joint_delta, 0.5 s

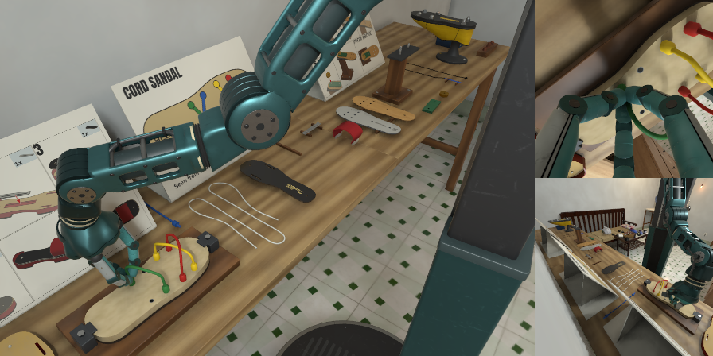R joints -44 28 54 -15 -63 -151, 408 292 68, -25 -16 -95, -91 -28 29, 0, tips 0 -6 151, 8 5 154, -8 5 153. Torso joints 832. Base. Camera -73 564 669, 42 -67 -62, -85 -52 -1

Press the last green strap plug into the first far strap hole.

R501499505501496497518t500488501i508504499m493504499 B500500500
